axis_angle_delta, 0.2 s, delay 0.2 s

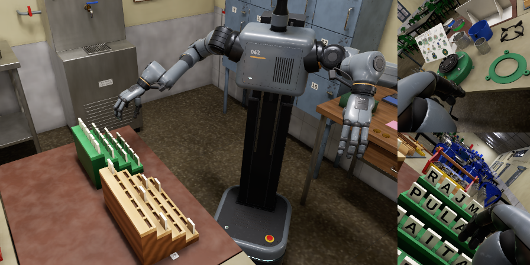R 326 -549 184, 21 -14 -97, 77 -59 25, 54, tips 17 12 124, 27 82 125, 6 82 125, -13 40 67. L 519 278 380, 0 0 -100, -100 0 0, 96, tips 17 13 122, 29 -106 123, 6 -107 125, -18 -107 121. Camera 1431 130 954, -79 -26 -56, -32 95 1

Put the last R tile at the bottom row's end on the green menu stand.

right position: 0.2 1.2 1.6; rotation: -0.58 -0.82 0.01 0.5; gripper: 9.5; thumb: 0.0 -2.5 -0.2; index: 0.2 2.4 -0.1; middle: 0.0 2.5 0.0; ring: 0.0 0.0 0.0
left position: 0.0 0.0 0.0
